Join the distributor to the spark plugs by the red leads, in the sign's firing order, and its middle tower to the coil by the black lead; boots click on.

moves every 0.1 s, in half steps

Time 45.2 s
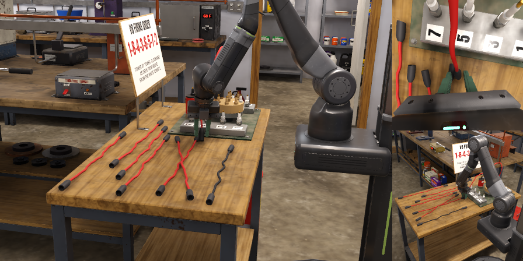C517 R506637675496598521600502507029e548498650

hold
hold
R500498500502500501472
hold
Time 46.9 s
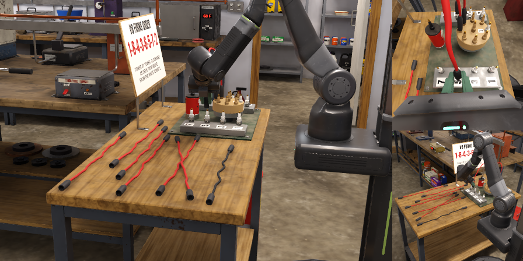C517 R510611698511578562599497486017e556492653

R507516540514500502500
R505518519504500500500
hold
hold
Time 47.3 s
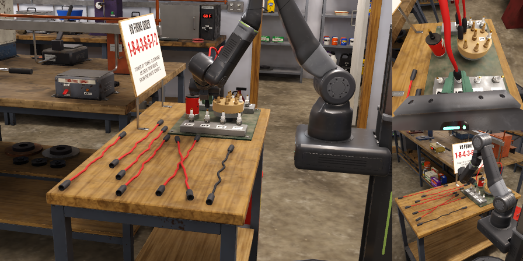C517 R511613706511571570599500485017e553494655

hold
hold
R502500501
R502506501502500501500
R504518502
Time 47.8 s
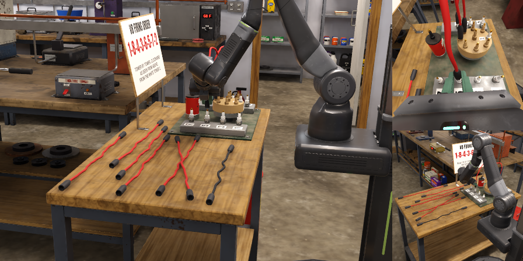C517 R511613706511570570599500485017e552495655

R502528501
R502530501
R503530499
R502530501
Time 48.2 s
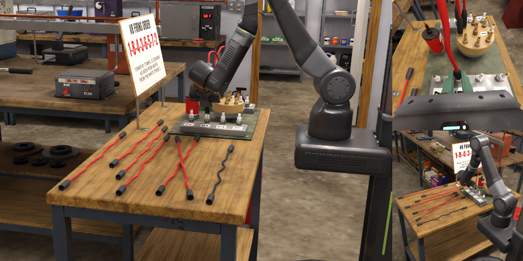C517 R511619706511570571599500485017e547498655

R502528501
hold
hold
R502506501
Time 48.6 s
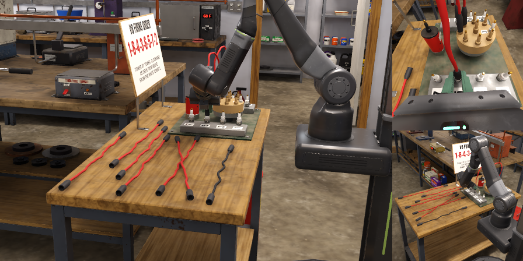C517 R511621706510569572599500485017e545500655

R502496501
R502494501
hold
hold
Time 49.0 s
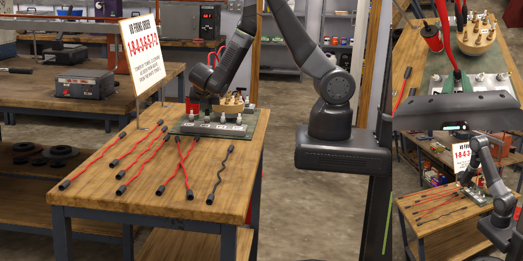C517 R511621706511570570599500485017e546499656

R503494499502500501512
hold
hold
hold
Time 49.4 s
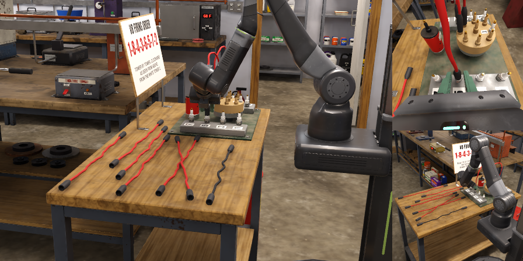C517 R511620706510570571599500485029e547499655

hold
hold
hold
R502500501
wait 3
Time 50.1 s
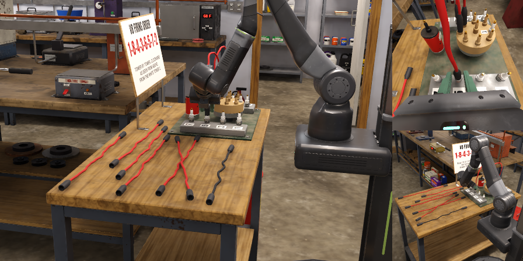C517 R511620706510570571599500485029e547499655

R499482478499496497500
R498466455497492492500
R501470444494480480500
R506486441488468468500
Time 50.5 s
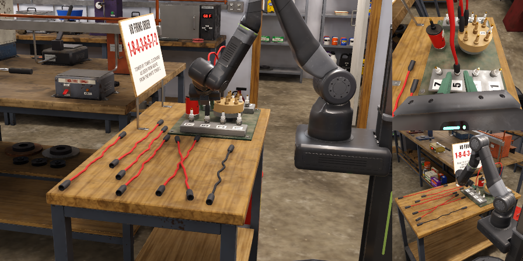C517 R511615698510571570599492493029e551496650

R512502438483456458500
R518508438481448453500
R519512441482446451500
R519514445482444451500
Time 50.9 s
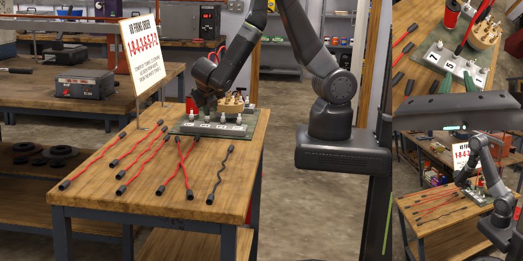C517 R513616686510575565590465527029e554494643

R521514450481442448500
R523512453480442450500
R521510457482444451500
R520508459482444451500
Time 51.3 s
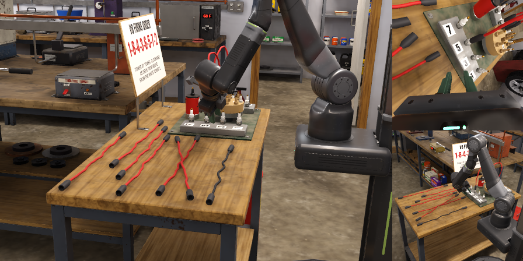C517 R518620674513580559545442568029e556494638

R520504459482442451500
R521502461484442452500
R521500461487442451500
R519500460487440451500
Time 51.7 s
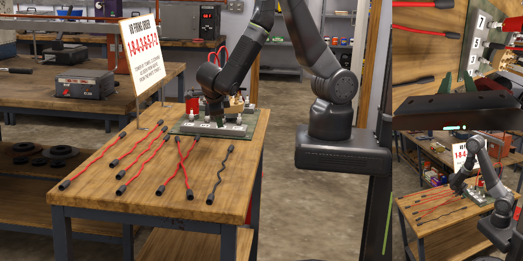C517 R522620665518581556488445583029e557494633

R518498460488440451500
R518498460489440454500
R518498460491438455500
R520500459496436455500
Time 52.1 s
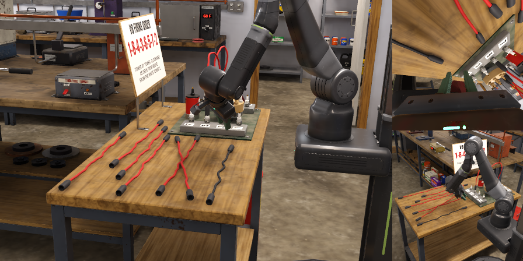C517 R525620656520579559441462571029e559495626

R519502460498438455500
R519506462499440456500
R516514472501448463500
R512524481501460472500
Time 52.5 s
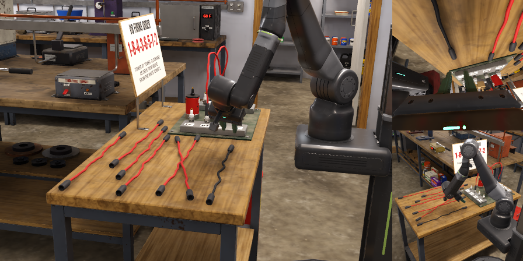C517 R530622647515572567405491531029e560497617

R511534496499476482500
R508540506500490491500
R503526508
R502508505500498500500
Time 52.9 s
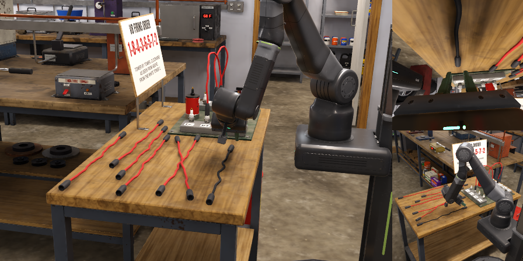C517 R531629647514571569402500520029e555503612

hold
hold
R503520514500506500500
R502540525500510500500
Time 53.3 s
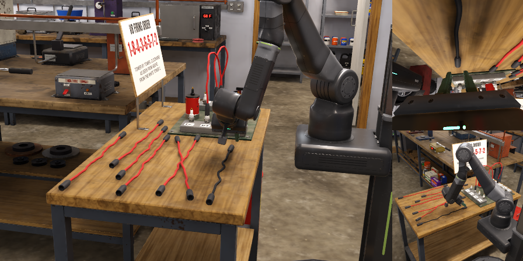C517 R531631648514571569402500521029e554504612

R501548522500508500500
R502542510
R503524503
hold
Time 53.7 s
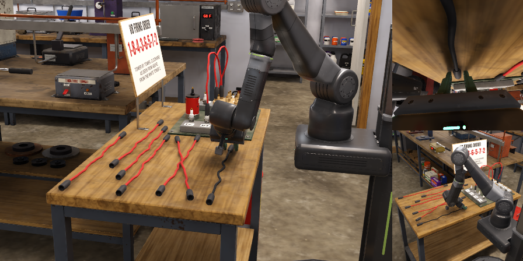C517 R531640651517570569403500524029e547511611

hold
hold
R501500503500500500472
hold
hold
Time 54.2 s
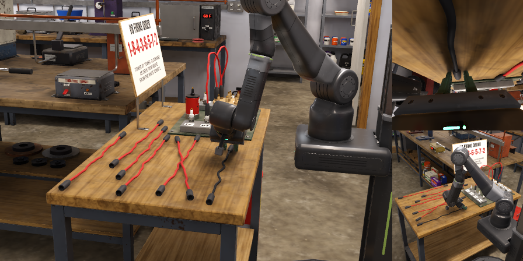C517 R531640651517571569403500524021e547511611

hold
hold
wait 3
R503474503497504501500
R504452506496508500500
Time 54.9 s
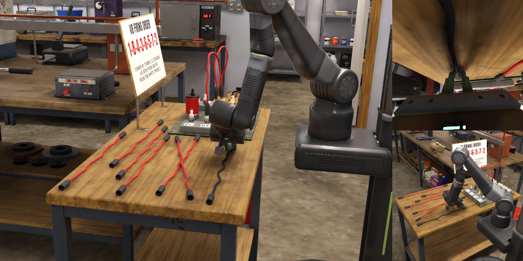C517 R531638651518571568403500525017e548509612

R508450517490516502500
R510458528485526504500
R514464543477540508500
R516470553469552511500
